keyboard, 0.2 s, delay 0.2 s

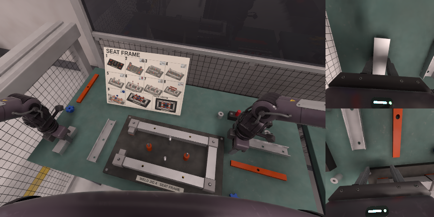R 305 669 259, 0 100 0, -27 0 -96, 60. L -467 711 303, 0 100 0, 96 0 -29, 35. Base. Head 3 56. Camera 712, 0 83 56, 100 0 0

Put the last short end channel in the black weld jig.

L> d24 r12 s2 x35
